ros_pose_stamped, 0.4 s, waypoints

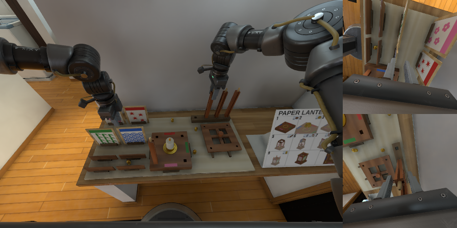R 657 -224 225, 0 0 -100, 100 5 0, 40. L 500 244 199, 0 0 -100, 100 4 0, 24. Base. Head 0 48. Camera 130 -9 656, 67 0 -74, 0 -100 -1
right_pose: {position: {x: 0.6566, y: -0.2242, z: 0.2248}, orientation: {x: -0.691, y: -0.723, z: 0.001, w: 0.001}}
right_gripper: {position: 0.0404}
left_pose: {position: {x: 0.4999, y: 0.2442, z: 0.1987}, orientation: {x: 0.691, y: 0.723, z: -0.001, w: 0.001}}
left_gripper: {position: 0.0236}
base: {forward: 0.0000, left: 0.0000, turn_left: 0.000}
head: {pan: 0.000, tilt: 0.836}

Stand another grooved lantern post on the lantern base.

right_pose: {position: {x: 0.6564, y: -0.2238, z: 0.2201}, orientation: {x: -0.691, y: -0.723, z: 0.000, w: 0.000}}
left_pose: {position: {x: 0.4995, y: 0.2445, z: 0.1989}, orientation: {x: 0.691, y: 0.723, z: 0.000, w: 0.001}}
